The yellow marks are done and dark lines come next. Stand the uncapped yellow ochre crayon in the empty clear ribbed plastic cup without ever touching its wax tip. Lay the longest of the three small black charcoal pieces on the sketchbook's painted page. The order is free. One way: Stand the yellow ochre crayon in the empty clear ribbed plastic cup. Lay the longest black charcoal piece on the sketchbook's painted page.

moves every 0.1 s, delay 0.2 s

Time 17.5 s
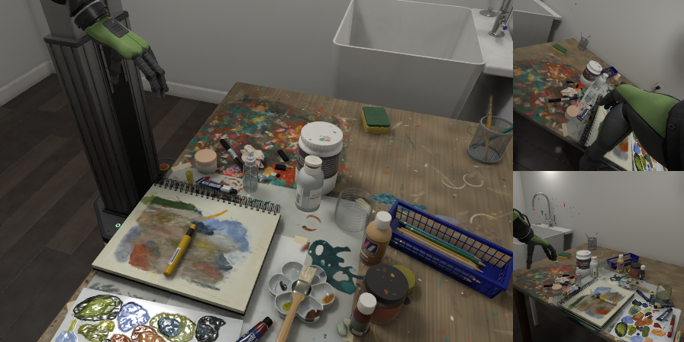C542 R439607430500600500595500469096t515488623i521606624m504606625r487607622e356517421

hold
Rm500498500
Ri498500500m500481499r500489501
Ri496500500m500456485r500458494
Ri495500500m502444462r502436467
Ri496500500m502457456r503447447
Rm502480467r502475456
Rr501495477
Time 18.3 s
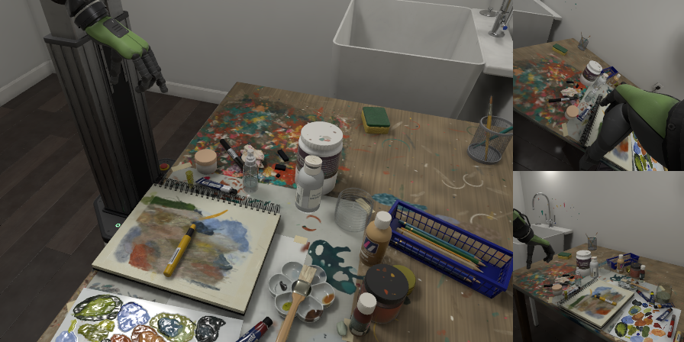C542 R439607430500600500595500469074t515488623i516605624m505548592r489544593e356517421

Rm500498493r500499493
Rt500501500i500497501m500500495r500500495
R503499495498501500500t500509501i500486501r500501496
R507496487494502501500t500512501i500484501
R513493474488503502500t500515501i500487500
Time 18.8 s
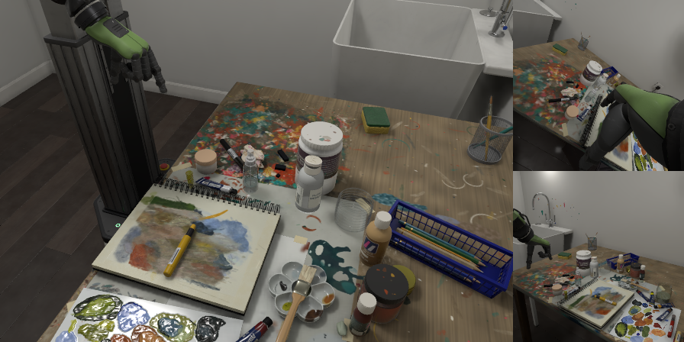C542 R439607429500600499595500468067t515490623i515601625m506543574r490540567e356518421

R520489461483505502500t500513500i500488500
R523486453482507502500t500513500i500487500
R524485451482507503500t500513500i500487500
R524484451482506504500t500512500i500489500
R525483451484506504500t500510500i500495500
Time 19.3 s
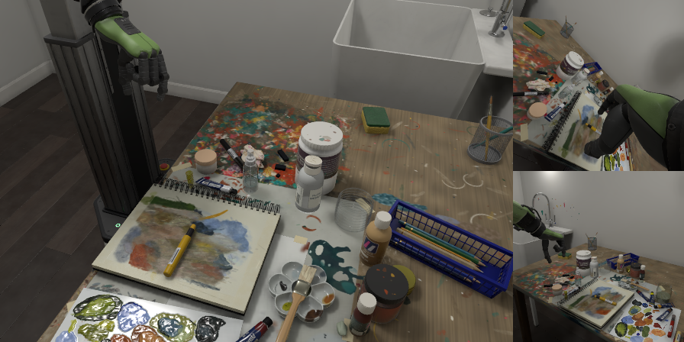C542 R448601410496597475592494461038t515509624i515580625m506543574r490540566e360523421

R526482450485507504500t500508500i500496500
R526481449487506505500t500503499i500494499r500500499
R525481451489505505500t501516496i502480495m500500498r500500497
R522481455491505504500t500503500i500497500m500500501r501500500
R517483464494504504500t501515497i501489497m500500498r500500499
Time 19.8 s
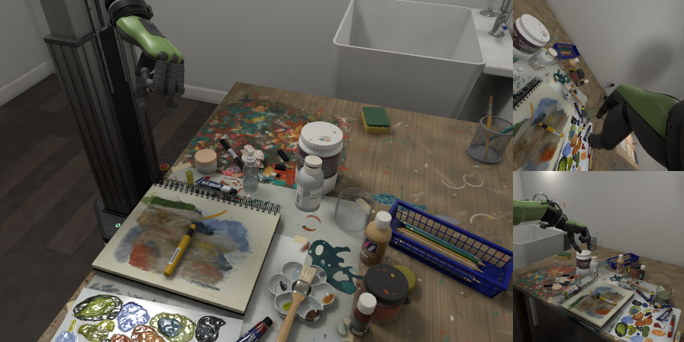C542 R461592384484586451588490453020t515522624i516570625m506543574r490540566e372538424

R511488476496502503500t499493502i498511503m500500501r500500502
R505493487
R501496494499500500500m500500502
hold
hold
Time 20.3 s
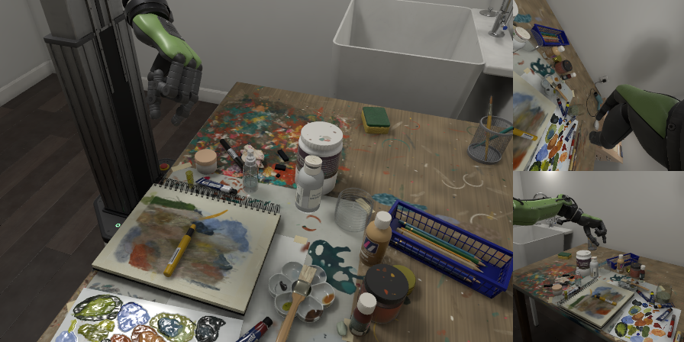C542 R468586370477580445586490450016t515525624i515569625m506543574r490540566e385544424

hold
R500501500
R500504501e499504500
R500509501e500510500
R500514500e500515500
R500519500e500518500
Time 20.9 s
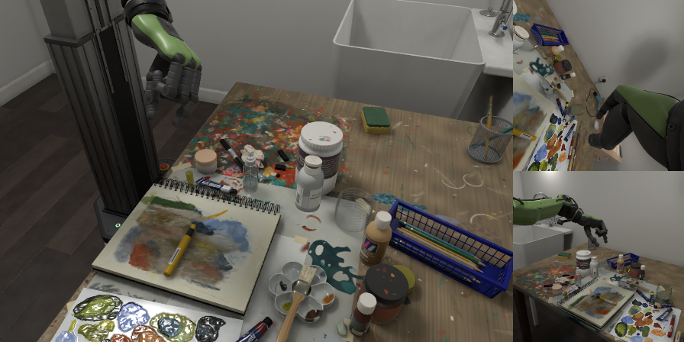C542 R467587370477580445586490450020t515522624i515571626m506543575r490540566e385546423

R500523500e500521501
R500526501e500524502
R500525501e500523501
R501523501e500523500
R501523500e500523500
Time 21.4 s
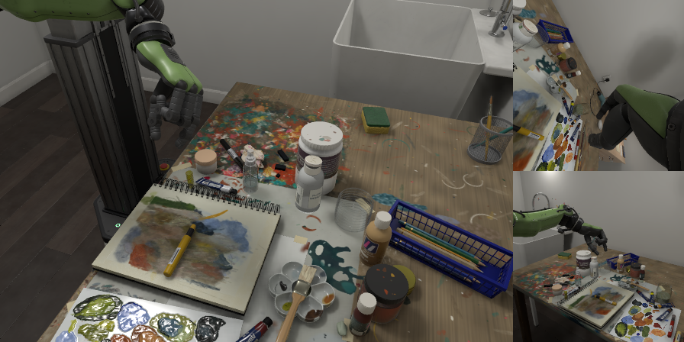C542 R467599369477581445586490450020t515522624i515571626m506543575r490540566e385557424

R501522500e500522500
R500523501e500522500
R500523501e500522500
R500523501e500523500
R500523500e500522500
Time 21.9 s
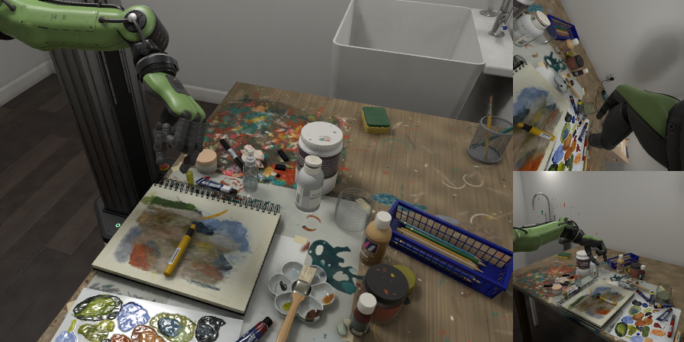C542 R467610369477581445586490450020t515522624i515571626m506543575r490540566e385567424

R501523500e500522500
R501523500e500522500
R500522501e500522500
R500523501e500522500
R500522501e500522500
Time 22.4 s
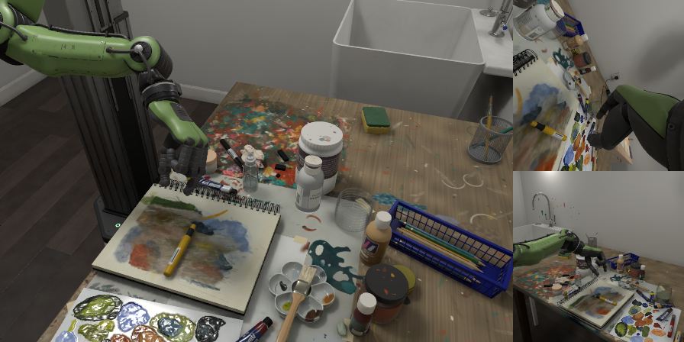C542 R467623369478581445586490450020t515522624i515571626m506543575r490540566e385580424

R500523500e500522500
R500523500e500522500
R500524500e500523501
R501523501e500523500
R501522501e500522500
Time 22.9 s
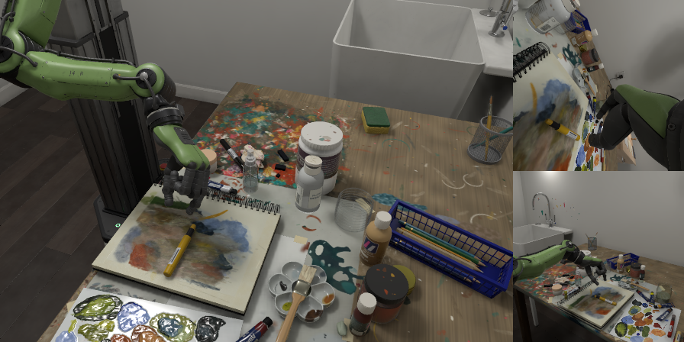C542 R467637369477581445586490450020t515522624i515571626m506543575r490540566e385595424

R500521501e500522500
R500518500e499520499
R500514500e500517498
R500510500e500512499
R500505500e500506499
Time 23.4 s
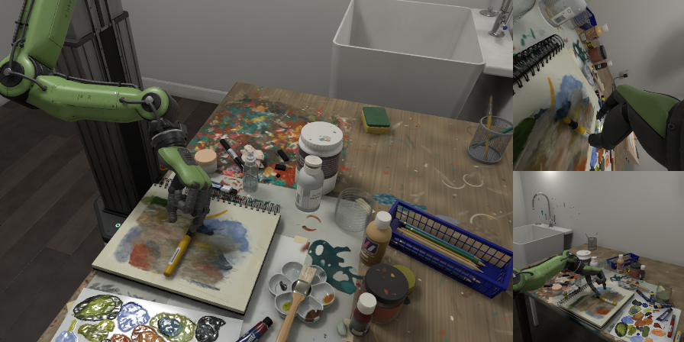C542 R467647370477580445586490450020t515522624i515571626m506543575r490540566e385604424

hold
hold
hold
R500501500
R500507500501500500500
R499512499502500499500
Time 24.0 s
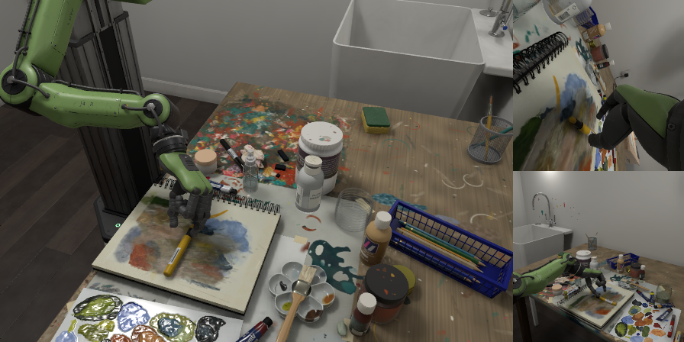C542 R467650369477580445586490450020t515522624i515571626m506543575r490540566e385607423

R499514499502500498500
R499514500502500499500
R500512500502500499500
R501508500
R500504500
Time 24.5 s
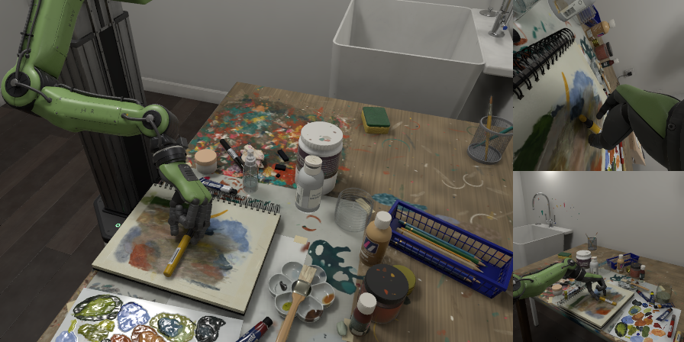C542 R467656369479582448586490450020t515522624i515571626m506543575r490540566e385609425

hold
Rt501500500
hold
Rt501504500i500494499
hold
Rt501504500i500494500
Rt501504500i500496500
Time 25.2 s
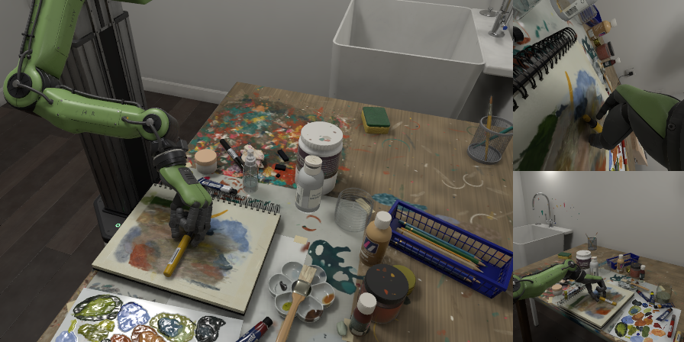C542 R467657369479583448586490450015t514525624i515567625m506543574r490540566e385610426

Rt501504500i500496500
Rt501504500i500495500
Rt501504500i500495500
Rt501504500i501495500
Rt501504500i501495500
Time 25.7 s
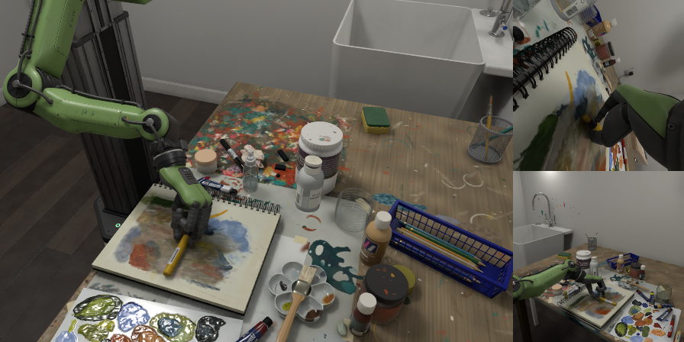C542 R467657369479583448586490450008t514529624i515560626m506543574r490540566e385610426

Rt501501500i500498500
Rt502507498i501493497m500500499r500500499
Rt502513496i502487495m500500497r500500497
Rt502510497i502491496
Rt501507498i501494498m500500497r500500497
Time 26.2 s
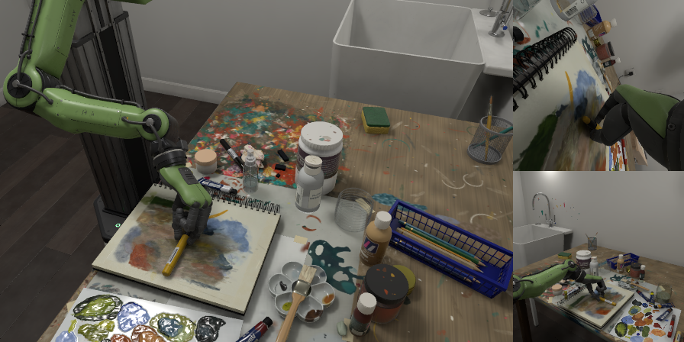C542 R467657369479583448586490450005t514531624i516558625m506543574r490540566e385610426

Rm500500497r500500497
Rm500500497
Rm500500497r500500497
R501499500
R504494500500501498500m500500497r500501497
R508487502500502496500
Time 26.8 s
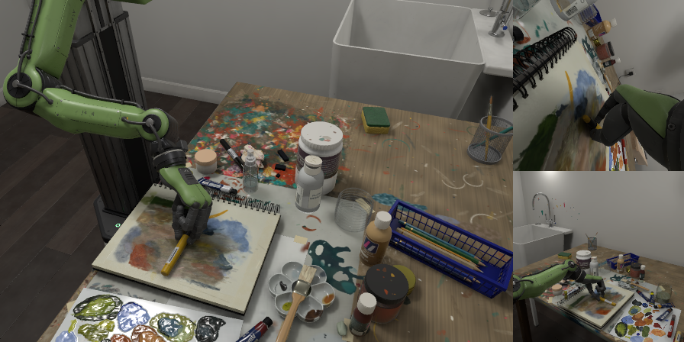C542 R467657369479583448586490450005t515531624i516558625m506544569r490540560e385610426

R519481504501504490500
R531478506504505483500m500500497r500501499
R540478508507507478500
R544479508509507476500
R547479509510507476500t501507498i501492497m500501499r500501499
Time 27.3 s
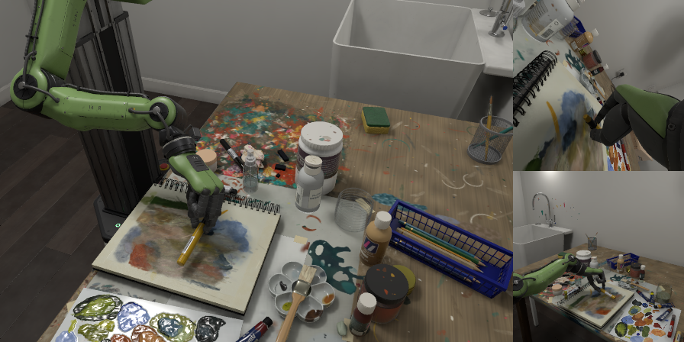C542 R478649372492588453579477443005t515532624i516558625m506544565r490542558e389611425

R550478511511507476500t501509498i501490497
R552477511511506479500t501511497i502489496m500501499
R553477511511506483500t501513497i502487496
R555478510513507486500t501510497i502489496r500500499
R556480509515508488500t500506499i501493498
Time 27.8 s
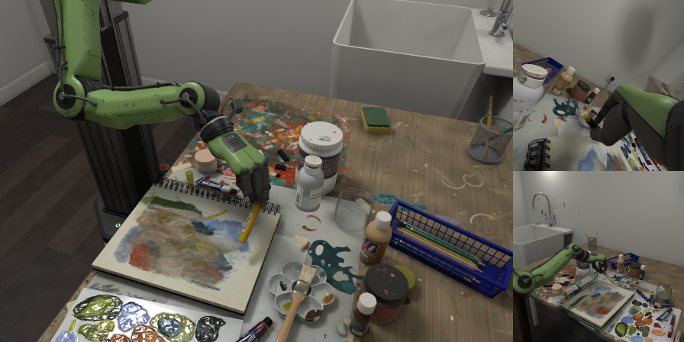C542 R506638378525592471557461428005t515532624i516558625m506545563r490543557e407617430

R556481508518509489500t500507498i501492497
R556482508520510490500t501509497i502491497
R553483508522511491500t501512496i502489496
R550484509523512492500t501513496i502488495
R544487511522512494500t501514495i502486494
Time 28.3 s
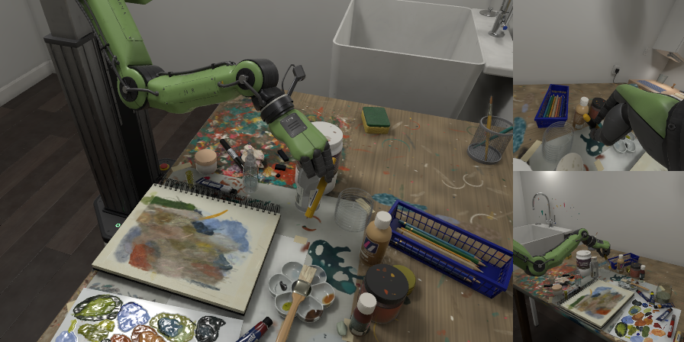C542 R537628384541591496537479409004t515532624i516557625m506545563r490543556e440613437

R538491512519511495500t501515495i502485494
R525499510514508497500
R513505506508505498500t502515495
R504505502
hold
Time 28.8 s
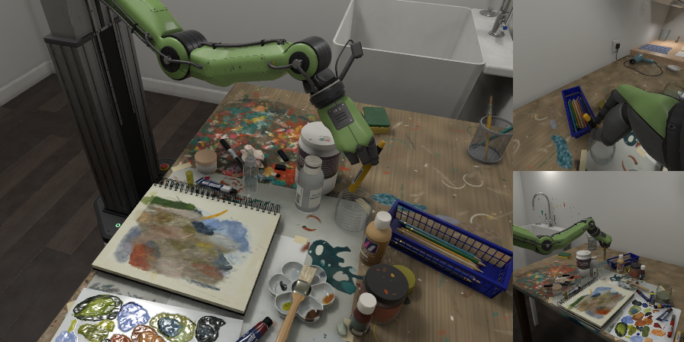C542 R557623391550585518518510402003t514533624i516557625m506545563r490543556e463596441

hold
hold
R500512500499499500500
R500524499497497500500
R500534499497497499500
R500536499498498499500
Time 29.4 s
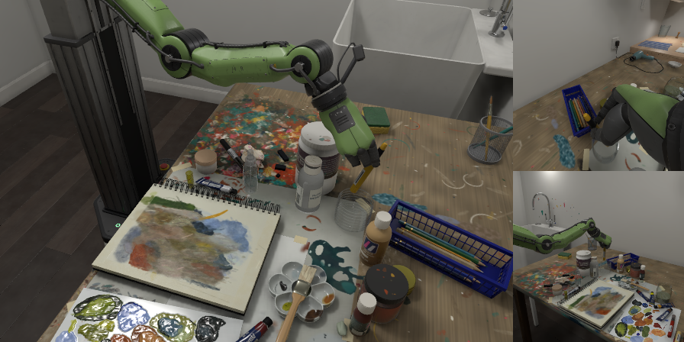C542 R557626391551584518518510402003t515533624i516557625m506545563r490543556e463596442

R499530500499498499500
R499520501499499499500
R499514501
R499510500
R499505500
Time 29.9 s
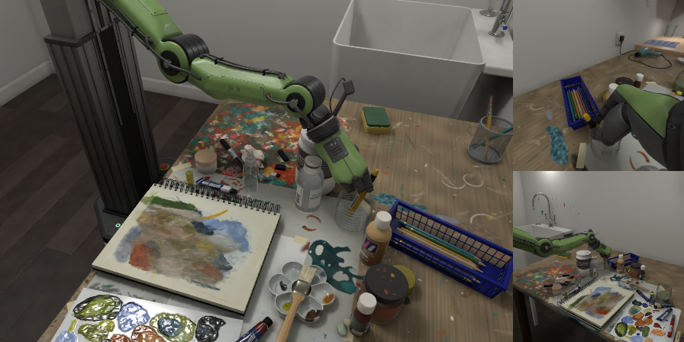C542 R557643391552584517522507403003t515533624i516557625m506545563r490543556e462599443

hold
hold
Rt501508498i502492497
Rt500501500i500499500
Rt500498500i500502500
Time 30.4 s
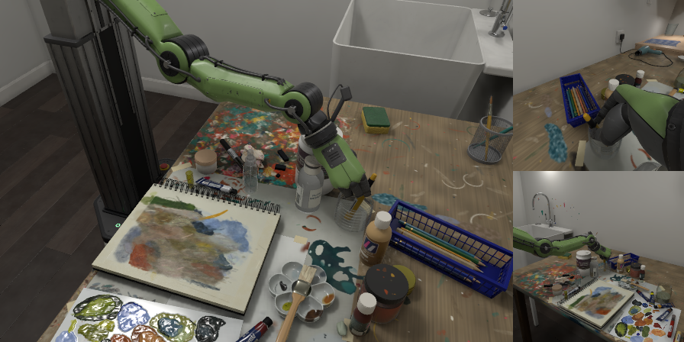C542 R557644391552584517522507403003t515533624i516557625m506545563r490543556e462599443

Rt500497500i499503500
Rt500496500i499504500
Rt500492500i499510500m500500502r500499502
Rt500494500i499510500m500500504r500499505
Rm500499504r500499505
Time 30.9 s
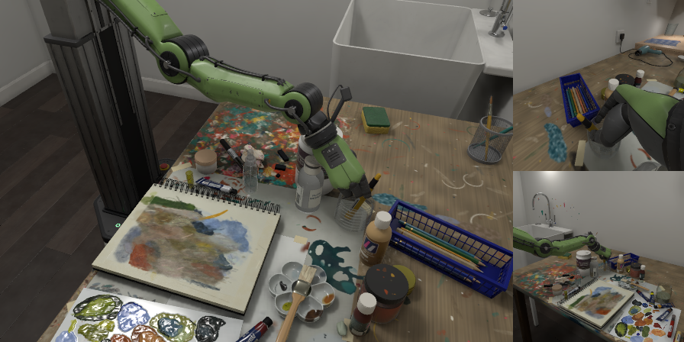C542 R557645391552584517522507403009t515529624i515561625m506545563r490543556e462599443

Rt500498500m500499507r500499506
Rm500500504r500499505
R498497499499500500500i500501500m500501504r500499505
R495491497498500499500m500500502
R490482496495500497500m500500502
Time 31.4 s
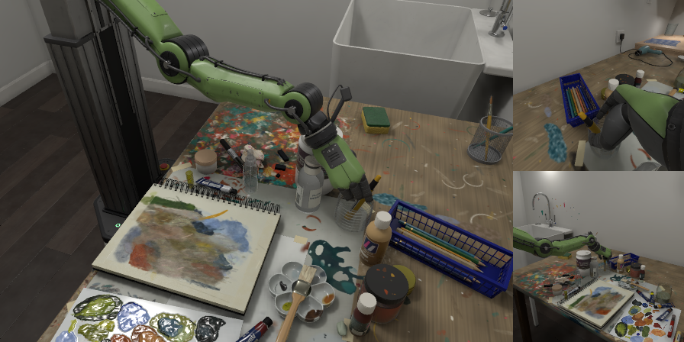C542 R557644391552584517522506403019t515523624i515571625m506544570r490540564e461600443

R486473497492499493500m500500502
R484466501489498490500m500500502
R484462505487496488500
R485465506488496489500
R489475504491497492500m500500501
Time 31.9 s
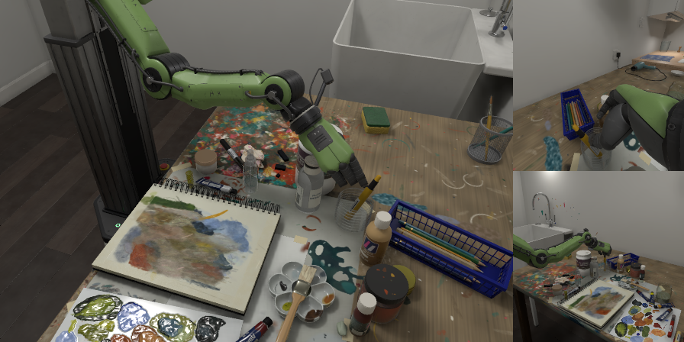C542 R550631389561579507524490403020t515523624i515571625m507544573r490540566e451609443

R494486502495498495500
hold
R500499500
hold
hold
Rt500499501i500501501
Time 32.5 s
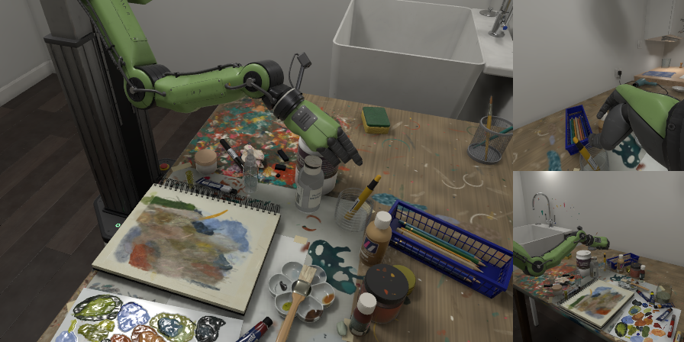C542 R546621390569573501525477406020t515523624i515571625m507544574r490540566e442615441

Rt500492502i499510502
Rt500480502i500521501
Rt500471499i500526499
Rt501473497i501525497
Rt501482497
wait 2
